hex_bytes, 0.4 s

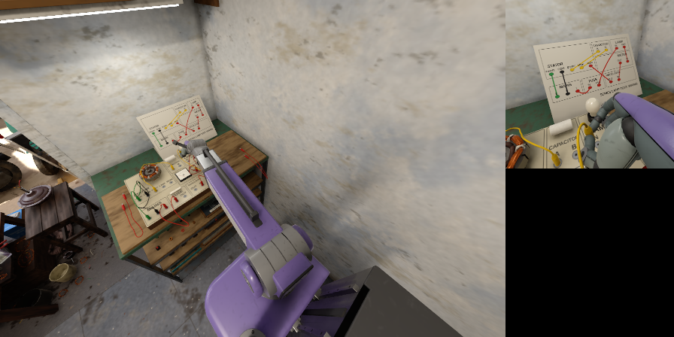R -397 662 666, -66 75 -7, -6 4 100, 0, tips 17 38 104, 19 58 104, 7 33 70, -8 29 64, -17 31 56. Base. Head -42 50. Camera 1673, 0 76 65, 100 0 0

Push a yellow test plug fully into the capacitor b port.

6AF80B9F577893AA2BFFF8008058078027E67EE800800800800800800800800800800800800800800
